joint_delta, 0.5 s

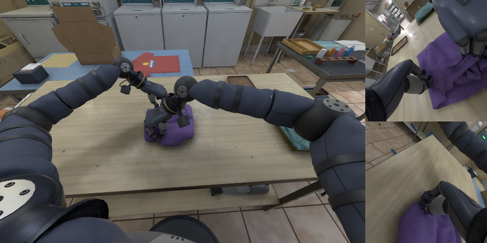R joints 90 -2 -93 83 109 -55 -34, 387 206 886, 0 0 -100, -39 92 0, 0, tips 15 40 125, 24 50 126, 6 52 127, -10 40 59, -21 40 54. L joints 62 61 -56 95 102 -69 -41, 537 267 882, 1 -3 -100, -39 92 -4, 0, tips 14 -40 125, 26 -47 125, 5 -51 125, -10 -40 60, -21 -39 54. Torso joints 598. Base. Head 18 48. Camera 125 25 1308, 64 21 -74, 31 -95 0

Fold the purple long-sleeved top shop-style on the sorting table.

R511496506499503488508500t503525490i496489495m499487493r500501497l500501498 L503504508503509498499500t504475489i494510496m500510495r500499497l500498497 B500500500 E500500
